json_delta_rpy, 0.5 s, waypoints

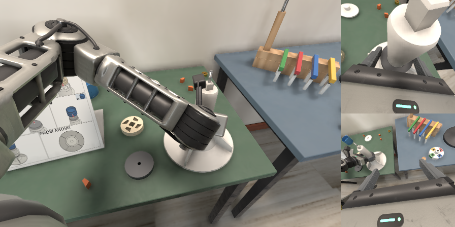R 420 -291 368, 59 49 -65, 64 -77 0, 110. L 458 81 116, 77 8 -63, 9 -100 0, 85. Base. Head 23 45. Camera 115 32 461, 65 28 -71, 40 -92 0

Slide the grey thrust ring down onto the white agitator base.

{"right": {"position": {"x": -0.1, "y": -0.1, "z": 0.1}}, "left": {"position": {"x": 0.0, "y": -0.2, "z": -19.5}, "rotation": {"roll": 0.0, "pitch": 0.1, "yaw": 0.0}, "grip": 0.73}}
